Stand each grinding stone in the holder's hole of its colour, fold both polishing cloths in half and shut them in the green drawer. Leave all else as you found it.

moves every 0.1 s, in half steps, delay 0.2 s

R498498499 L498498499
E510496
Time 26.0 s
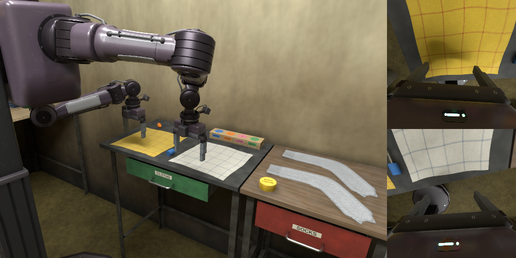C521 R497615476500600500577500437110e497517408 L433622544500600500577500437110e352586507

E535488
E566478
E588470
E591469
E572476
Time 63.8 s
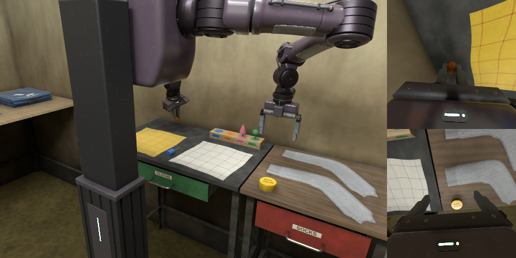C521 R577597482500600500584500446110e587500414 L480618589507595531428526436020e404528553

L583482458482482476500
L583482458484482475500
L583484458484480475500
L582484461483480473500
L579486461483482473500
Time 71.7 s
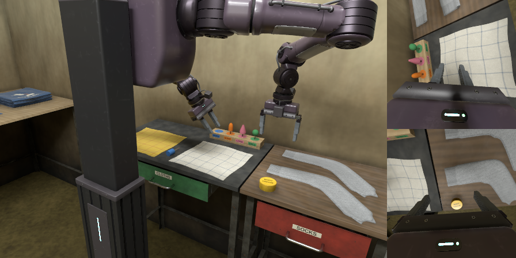C521 R577597481500600500584500447110e587501414 L523606520554584496431541440036e412542546

L445514467520528509500
L443514468521528510500
L444516472521528510500
L444516477521528510500
L446516480521528510503
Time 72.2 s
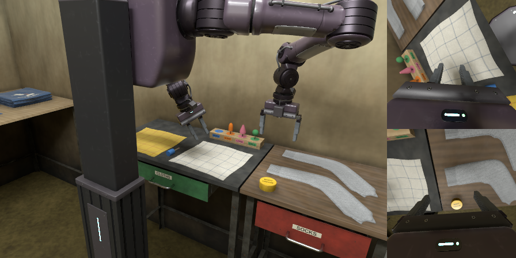C521 R578597481500600500584500446110e587501414 L508610509545589500415543470040e409541546

L447516484521528510500
L447518489521528510500
L450518492521528510500
L452516496521528510500
L453516502521526510500
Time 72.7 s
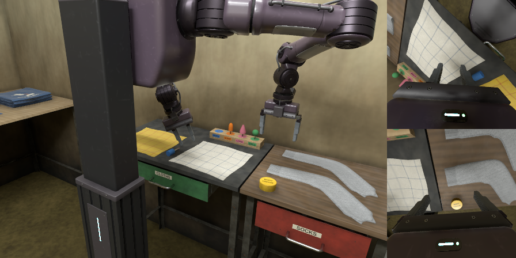C521 R578597481500600500584500446110e587501414 L494614504537593508407536503043e406539547

L457516507519526511500
L460516512519528511500e509480513
L464516518520528513500
L468514521520526513500
L472512527520526513500
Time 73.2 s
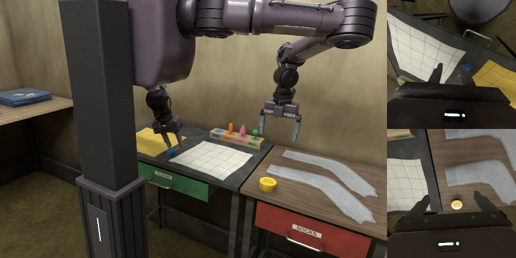C521 R578597481500600500584500446110e587501414 L482619505530594517409523534043e406535550

L479510533520526513500
L486508530515522512500
L489506524510516508500
L492504513507508503500
L494500506504504502500
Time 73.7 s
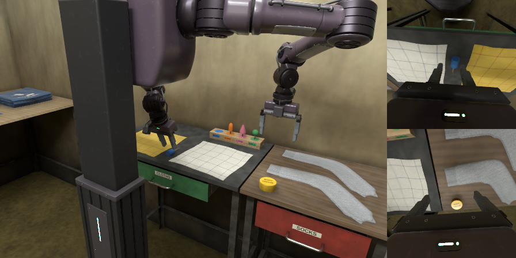C521 R578597481500600500584500447110e587500414 L476622513523593528418503558043e409532552

hold
L497500499
hold
hold
hold
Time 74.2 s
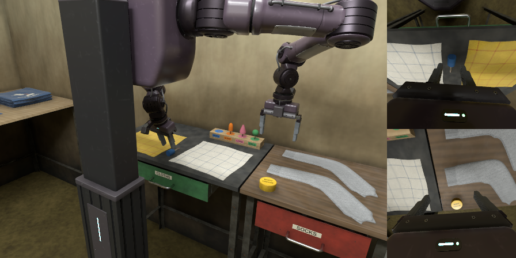C521 R578597481500600500584500446110e587500414 L475623515523593530421500561043e410531553

hold
hold
L497500499
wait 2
L503522505
L509542511
L509538511499498498500
L504528507
L500516504
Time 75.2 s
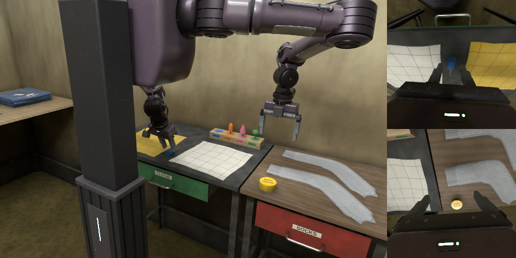C521 R577597481500600500584500446110e587500414 L476627516522593530421499561043e413531553

L499506503
hold
hold
L497500499500500500460
L497500499500500500460
